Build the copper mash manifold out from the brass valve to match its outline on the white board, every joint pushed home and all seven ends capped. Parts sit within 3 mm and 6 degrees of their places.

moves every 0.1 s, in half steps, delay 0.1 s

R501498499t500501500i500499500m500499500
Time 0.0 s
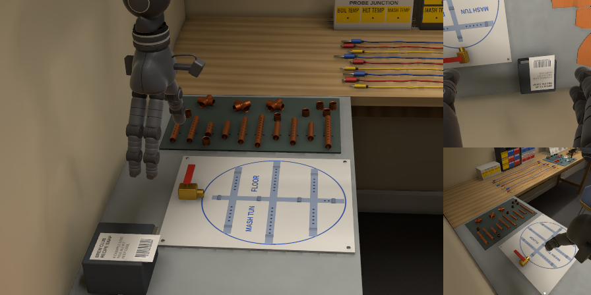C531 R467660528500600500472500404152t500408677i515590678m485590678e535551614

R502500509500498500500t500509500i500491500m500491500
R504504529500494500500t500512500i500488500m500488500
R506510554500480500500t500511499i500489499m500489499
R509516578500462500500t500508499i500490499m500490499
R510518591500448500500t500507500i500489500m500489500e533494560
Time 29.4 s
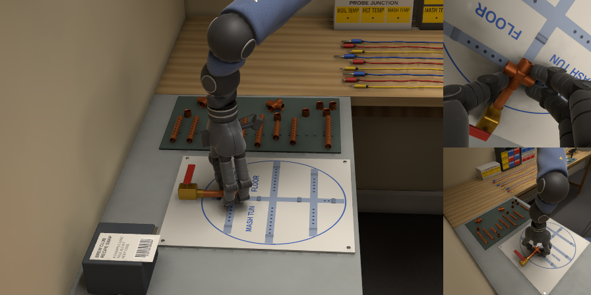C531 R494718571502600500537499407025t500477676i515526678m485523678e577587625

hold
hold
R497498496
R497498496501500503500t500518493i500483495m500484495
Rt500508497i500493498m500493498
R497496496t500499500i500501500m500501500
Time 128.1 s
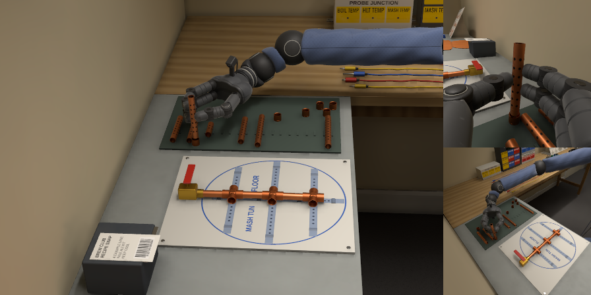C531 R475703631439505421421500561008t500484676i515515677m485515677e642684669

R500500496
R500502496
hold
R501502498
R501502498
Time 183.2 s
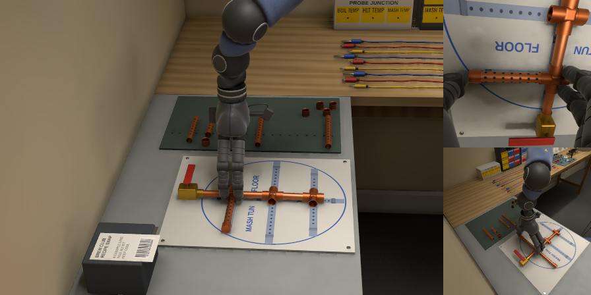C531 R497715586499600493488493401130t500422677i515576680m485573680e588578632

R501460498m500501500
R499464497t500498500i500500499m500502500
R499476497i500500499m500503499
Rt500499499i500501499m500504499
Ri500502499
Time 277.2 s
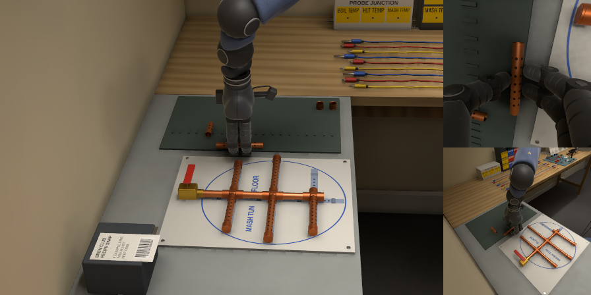C531 R501719622501598520493520402015t500480676i515518678m485518678e592590642

hold
Rt500504501i500496501m500497501
hold
Rt500505500m500496500
Rt500504498i500498499m500498499
Rt500511495i500493497m500493497
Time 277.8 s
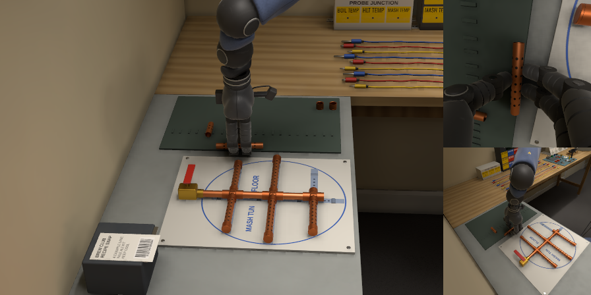C531 R501719622502598520493520402009t500484676i515515678m485516678e592589642

Rt500517492i500488495m500488495
Rt500519491i500486494m500487494
Ri500486494m500486495
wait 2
R501490498
R501478498
R507460504498504504500
R515448510495510509500e542476523
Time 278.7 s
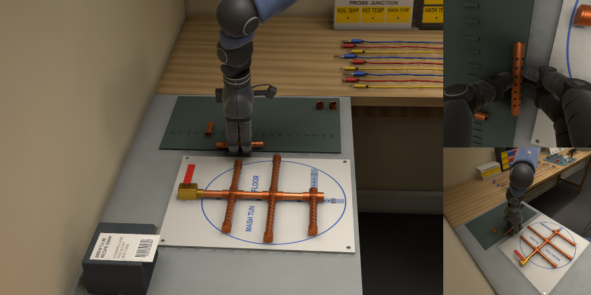C531 R501717622502598520493520402008t500484676i515515678m485515678e594588642

R527452522486524517500e576478549
R536466526478536524500e604502576
R539478533471542527500e624532594
R539484533468544526500e631550593
R537486532465546526500e635560586
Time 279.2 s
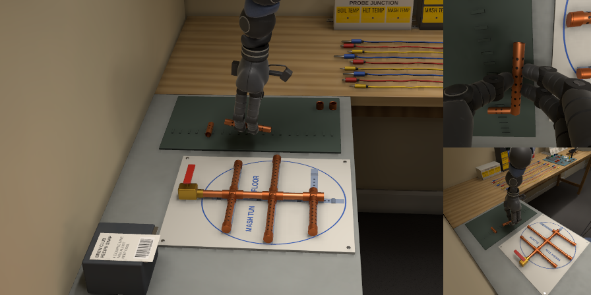C531 R509708628487599505465500406008t500484676i515515678m485515678e621589661

R539486533461548524500
R541488534458548522500
R544490536454548521500
R545492539451548519500
R547492540446548516500e645586539
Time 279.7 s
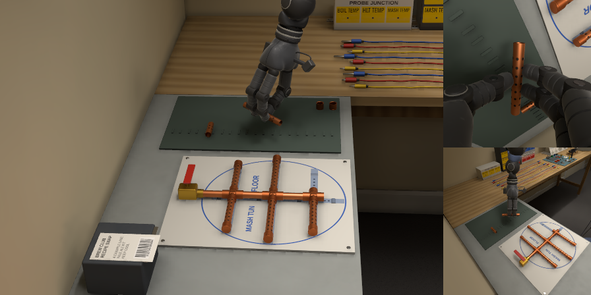C531 R518705637465592481433461436008t500484676i515515678m485515678e658607678

R548494542440548513500e642588528
R549492543435546510500e641586518
R551494544432544508500
R551494544429542504500
R549494543427538501500
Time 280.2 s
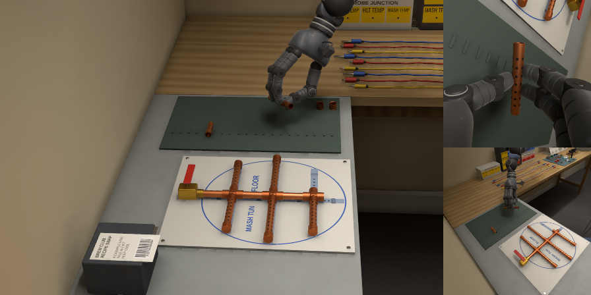C531 R531702649442567453423436504008t500484676i515515678m485515678e692628682

R548496542423532499500
R548496540422528496500
R548496542423524494500e564560487
R545496539429516493500e545552488
R541496534433512493500e533550491
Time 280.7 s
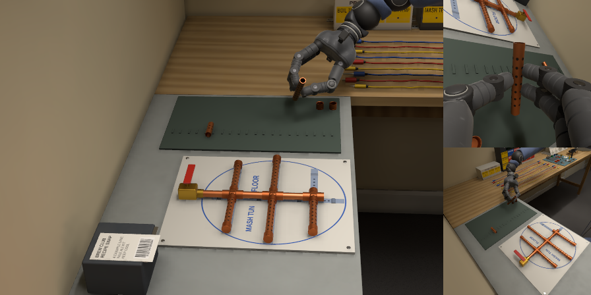C531 R542701659432535436427459555008t500484676i515515678m485515678e711643679

R539498533436508492500t500517493m500486494
R537498532439504491500
R536498529451502494500
R532496525470500497500
R523494517484500500500
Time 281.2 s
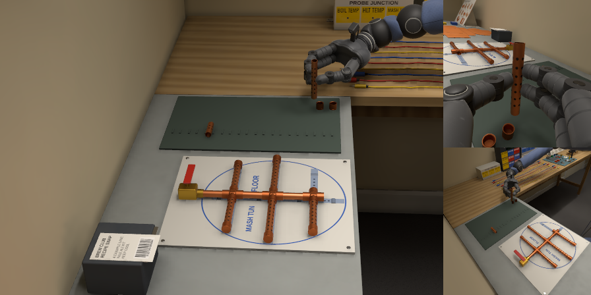C531 R552699667430507429429497570008t500484676i515515678m485515678e717653676

R511496506
hold
hold
hold
R499508497501500498500
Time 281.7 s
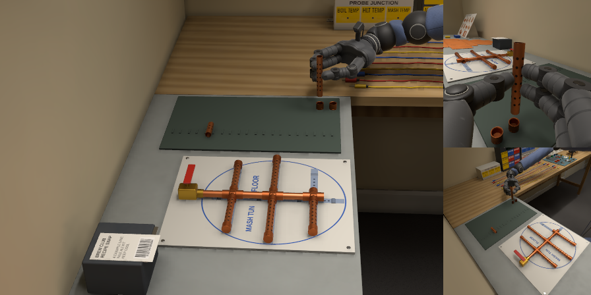C531 R554699669430504429429500570007t500485676i515515678m485515678e718655676

R499520497
R499522497
R501514498
R501504498
R502500496501502498500
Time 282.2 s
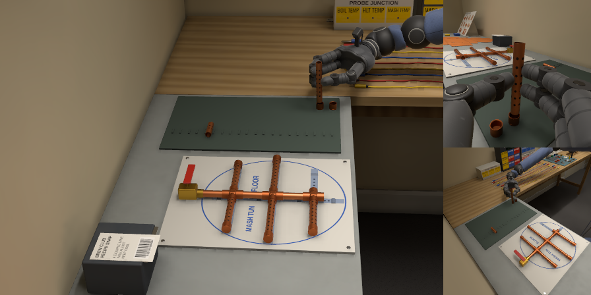C531 R554703669430504429429500570007t500485676i515515678m485515678e717656676

hold
hold
hold
R501498498500498500500
R501498498
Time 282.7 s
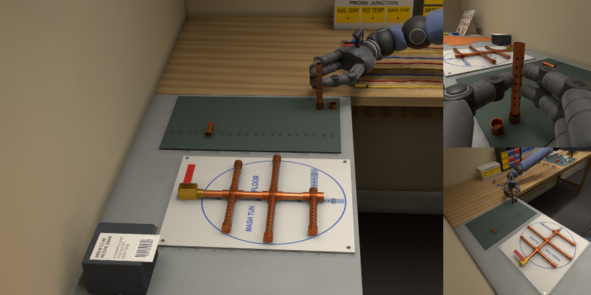C531 R554704669430505429429500570007t500485676i515515678m485515678e717656676

R501500498
R499500497
R500500496
R500500496
hold
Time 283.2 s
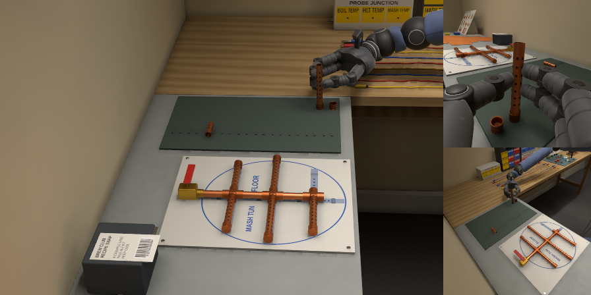C531 R554705669430505429429500570007t500485676i515515678m485515678e717656676

hold
R499500497
R499502497
hold
R499502497
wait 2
R502496496500500500500
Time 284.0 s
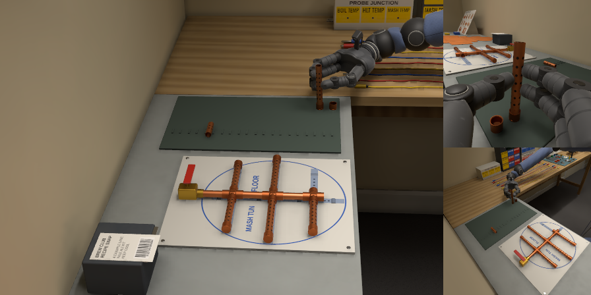C531 R554705669430505429429500570007t500485676i515515678m485515677e716656676

R502492496
R501484498
R500472496
R499464481503500499500
R496460466508500498500
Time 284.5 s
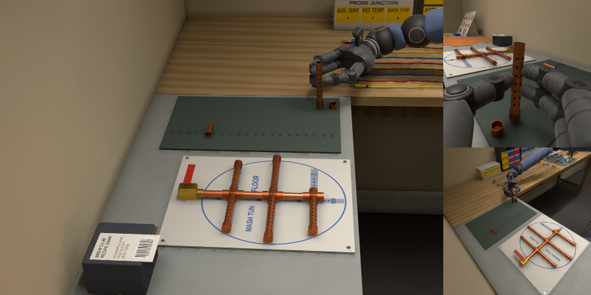C531 R553700667430506429429500570007t500485676i515515678m485515677e718655676

R491470447520498493500
R488484431533498486500
R485494419542496482500
R487500413547494480500
R485502407553492479500
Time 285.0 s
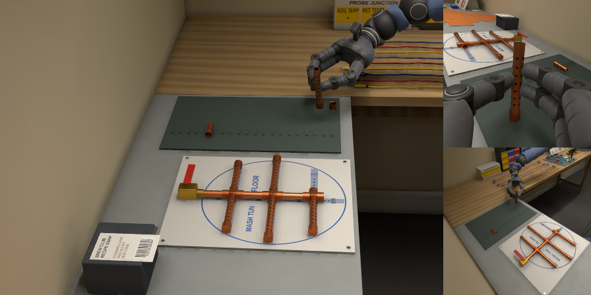C531 R550699648435537434426487566007t500485676i515515678m485515677e718645677

R482506401557488475500e442450514
R481506394559484471500e412446522
R480506391558482470500e387442522
R479508393556482469500e363442520
R481506403550482471500e347440512
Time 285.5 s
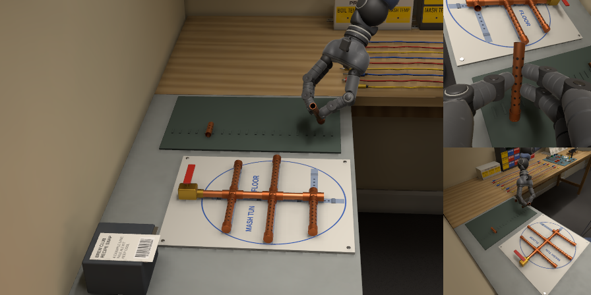C531 R546703622456579457414477545007t500485676i515515678m485515677e695631681

R483508411545482472500e341440502
R484504418540482474500e340436492
R485508423535484474500e340442483
R485506428531484476500e343442470
R484508430530486475500e345444462
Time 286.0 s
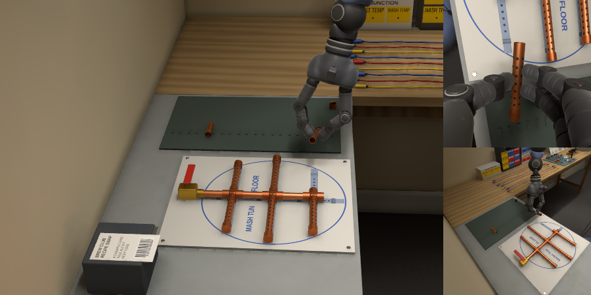C531 R543706604480596481404485525007t500485676i515515678m485515677e655616679

R486510431527486476500e344450451
R485512432527486476500e347456443
R487516433524486477500t500515494i500485494m500486494e353464435
R489526441519490483500e384468441
R494532453511494488500e420466451
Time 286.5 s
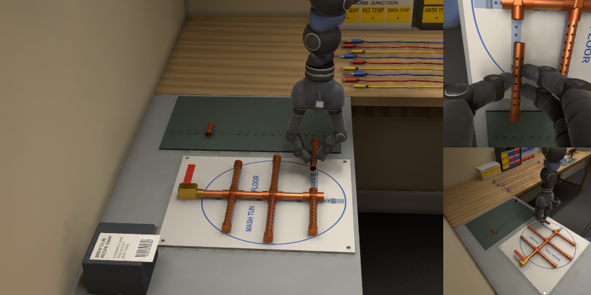C531 R540711590498600499401498513007t500484676i515514677m485515677e618604664

R497530473e457472470
R500522488e484484487
R499510497e499494497
Re502500501
hold
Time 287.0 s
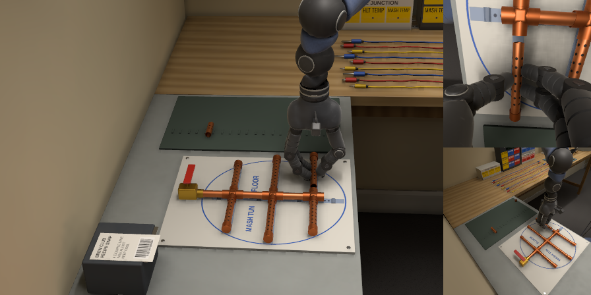C531 R540716587501600501401500512007t500484676i515514677m485514677e612599659

R501498498
hold
hold
hold
R500498496502500501500
R501502494e495490493
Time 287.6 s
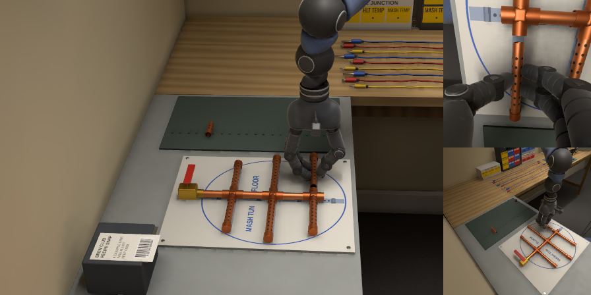C531 R540717587500600501401500512007t500484676i515514677m485514677e612599660

R500504491502502501500e494480490
R500502488502502501500e494478490
R501498489e494482490
R500498491
R499498493
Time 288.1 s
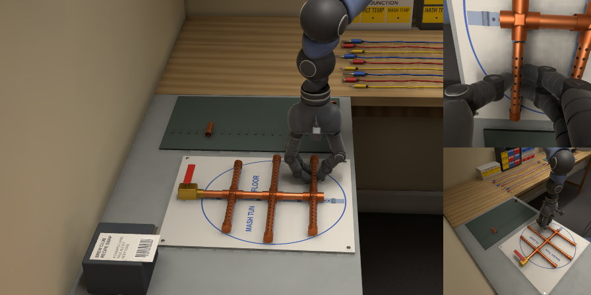C531 R540718585500600502401499513007t500484676i515514677m485514677e610594657

R499498493
R499496493
R500496491
hold
hold
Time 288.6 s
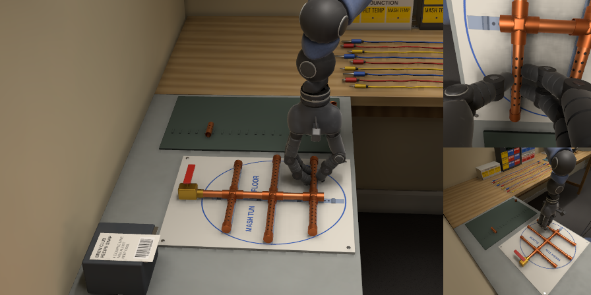C531 R540718584500600502401500513007t500484677i515514677m485514677e609594656

hold
R500496496t500510496i500492497m500491497
Rt500502499i500499499m500499499
R500494496t500499500i500501500m500501500
R500492496t500498500i500502500m500502500
R502488496t500497500i500503500m500503500
R501484498500498500500t500493500i500506500m500506500
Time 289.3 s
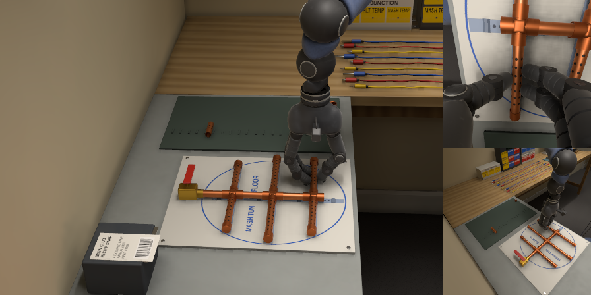C531 R540717584500600502401500513011t500482677i515516678m485516678e609593656

R501478498500486500500t500486500i500515500m500515500
R499472497500470500500t500479500i500522501m500522501
R499476497498448499500t500475500i500526501m500527501e512482500
R501486498496430498500t500473500i500528500m500528500e512482500
R500492500496422500500t500473500i500528500m500528500e514490503
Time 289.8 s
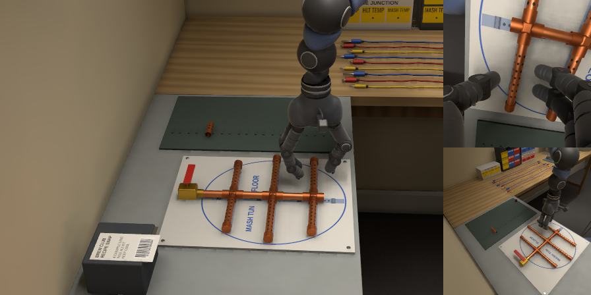C531 R540712584500600501401500485062t500457677i515541679m485542679e612589655

R500492500496420503500t500472499i500528499m500528499e517492507
R501494498496420503500t500476500i500528500m500527500e513494505
R502492496497420501500t500472499i500522500m500522500
R500492496497420501500t500482499
R500492496496422503500t500491499i500510499m500510499e512490502
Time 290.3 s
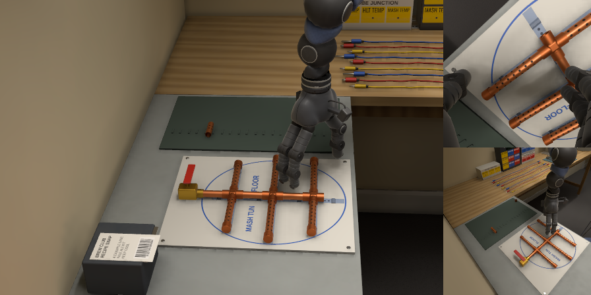C531 R540710584499600497442498419150t500411677i515584679m485584679e614586656

R499494497496428503500t500497500e512488502
R500496496498438504500
R500500496498456504500t500499500
R500502496499472502500
hold
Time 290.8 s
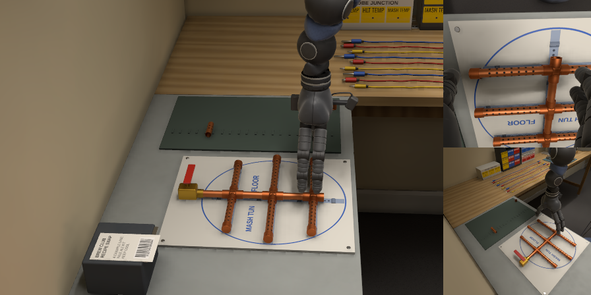C531 R540710583499600495487495401152t500409677i515590678m485590678e616584656

R502498496500496500500
hold
hold
R498504499
R499512502
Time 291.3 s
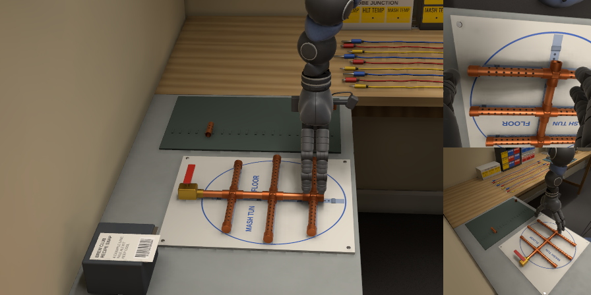C531 R540710583499600495488495401152t500409677i515590678m485590678e616585656

R500522500
R501526498
R501520498
R501512498
hold
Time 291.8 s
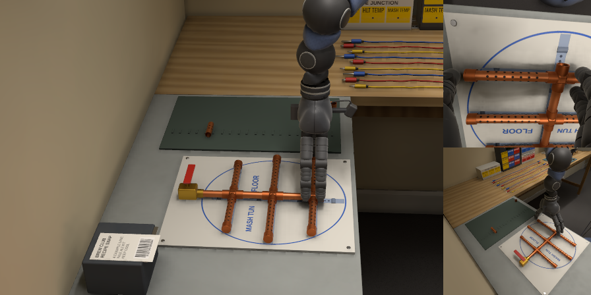C531 R540716584499600495488494401152t500409677i515590678m485590678e614588657

hold
hold
R499498497t500509500i500491500m500491500
Rt500512500i500487500m500487500
R501500494t500511500i500488500m500488500
R500500491t500500501i500499500m500500501
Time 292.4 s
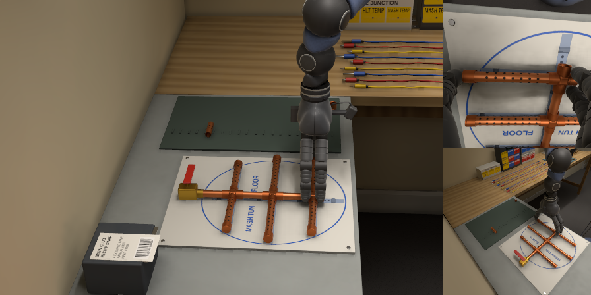C531 R540717583499600494488494401143t500416676i515582677m485581677e614589657

R500500491t500505503i500494503m500497502e496498498
R501500489500500500500t500518506i500488505m500489504
R500500488500502500500t500531506i500479505m500478504
R500502488t500532505i500479504m500478504
R500504491t500530502i500479502m500478502
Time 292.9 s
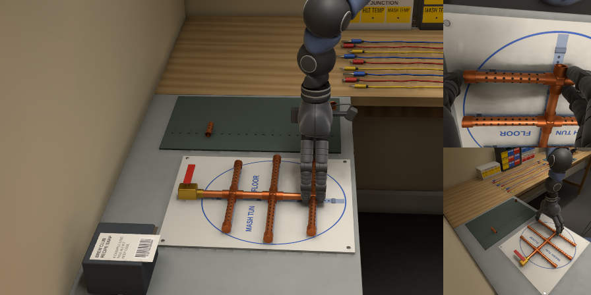C531 R540717582499600494487494401130t500423680i515576680m485576680e613588656

R499506493i500479502m500478502
Ri500479501m500478501
R500506496500500500500t500526500i500478501m500477501
R501506498500500500500t500528500i500477500m500476500
R501506498
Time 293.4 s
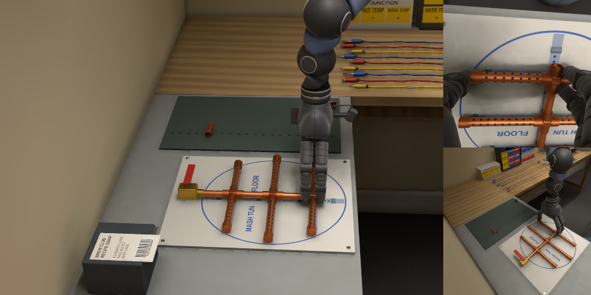C531 R540717581499600493487493401124t500426678i515573680m485573680e613589656

R501506498500502500500
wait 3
Rt500526502i500478502m500477502
R501504498t500513501i500490501m500489501
R501502498t500499500i500501500m500501500
R501500498t500498500i500502500m500502500
R499496497t500497500i500503500m500503500
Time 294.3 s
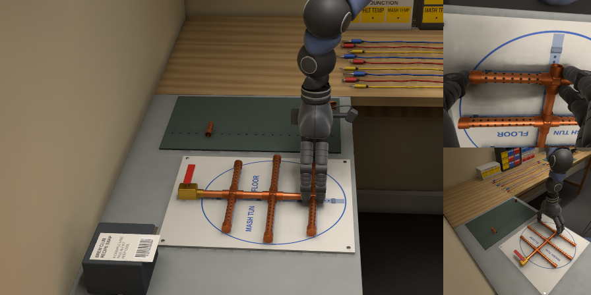C531 R540717581499600493487493401128t500424678i515574679m485574679e613589656

R499484497t500497500i500503500m500503500
R499470497i500503500
R502460496500500500500t500498500
R502462496m500501500
R501476498t500499499i500501499m500501499
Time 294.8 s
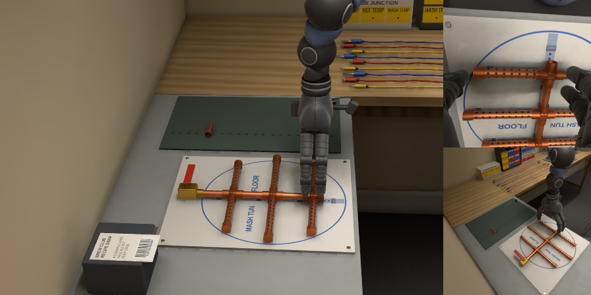C531 R540710581499600493487493401134t500421678i515578679m485577679e615585656

Rm500501499
Rm500501499
hold
R498498499t500505500i500496500m500496500
R487498511500504500500t500512500i500488500m500488500e502500501
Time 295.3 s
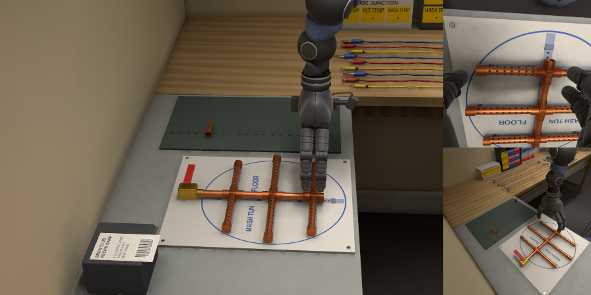C531 R539709581499600493487493401130t500423677i515576678m485576678e616585656

R471498527500510500500t500512500i500488500m500488500e502502501
R452496549501528498500i500488500m500488500e498510504
R439496565502546496500t500505500i500488500m500488500e492516502
R430498573502558496500t500504500i500488500m500487500e487520502
R429498575505562496500t500505500i500488500m500488500e480520498
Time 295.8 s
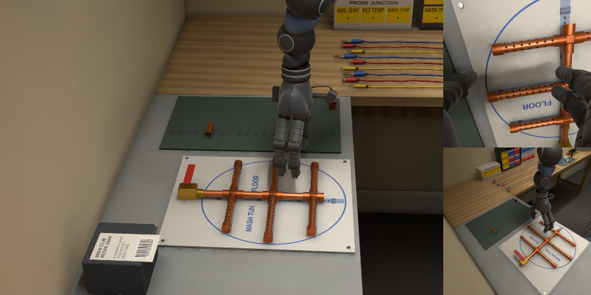C531 R525709597499600494453494412099t500435677i515557678m485556678e614587656

R429496575505564496500t500508500i500488500m500488500e474518493
R429496575504564497500t500509500i500488500m500488500e474520493
R428498577505564498500t500510500i500488500m500488500e471522491
R428498577505562498500t500509500i500488500m500488500e467524489
R428498577505562498500t500509500i500488500m500488500e462526486
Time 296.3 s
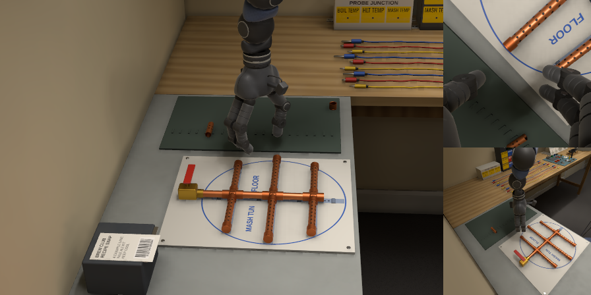C531 R506709617500600496413498451068t500448677i515539678m485539678e607591654

R428498577505564498500t500512500i500488500m500488500e461526483
R429496575505564498500t500512500i500488500m500488500e454512472
R430496573506562501500t500512500i500488500m500488500e450500463
R433494568506556501500t500512500i500490500m500494500e451506464
R440496563504546500500t500512500i500495500m500495500
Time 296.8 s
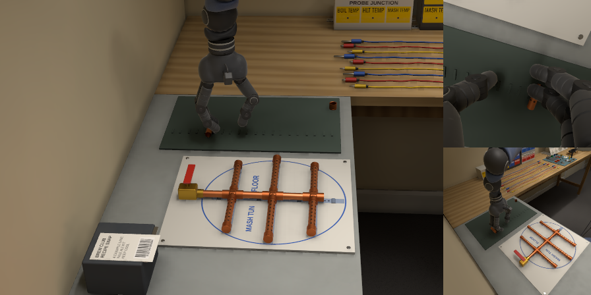C531 R488709637500600499400501504034t500466677i515522678m485523678e595594646

R455498548504530502500t500513500i500496500m500496500
R469498531504514502500t500502499m500498499
R487494516t500510496i500490497m500490497
Rt500503500i500499500m500499500
Rt500510498i500494498m500494499
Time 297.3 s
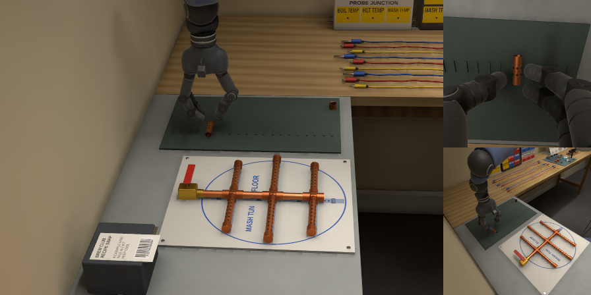C531 R482709643500600500401500513016t500478675i515516677m485517677e590597643

R499498497t500498502i500504501m500503502
R499500497t500501500i500501500m500500501
R500510496t500498501i500504501m500504501
R500520496t500500501
R500530496500498500500i500502501
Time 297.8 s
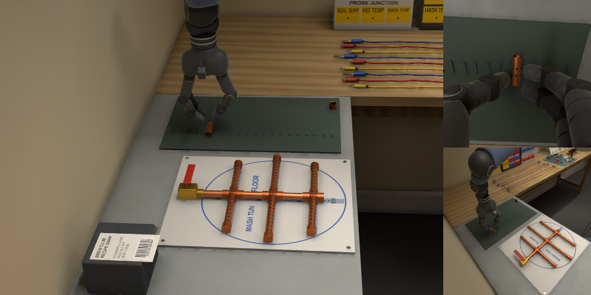C531 R482712643500600500401500513018t500478676i515519678m485519678e590599643

R500534496
R501528498
R501516498
hold
R500500496
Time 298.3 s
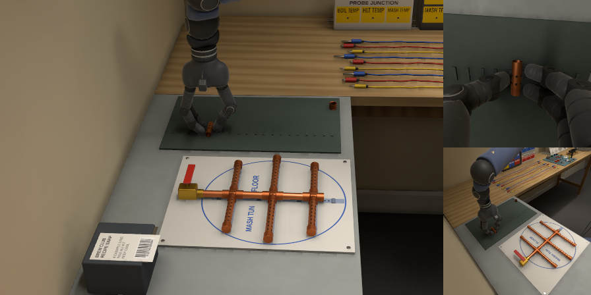C531 R482718643500600500401500512019t500479677i515520678m485520678e589602644

hold
hold
Rt500504500i500496500m500496500
Rt500505500i500495500m500495500
Rt500505500i500495500
Rt500505500i500495500m500495500
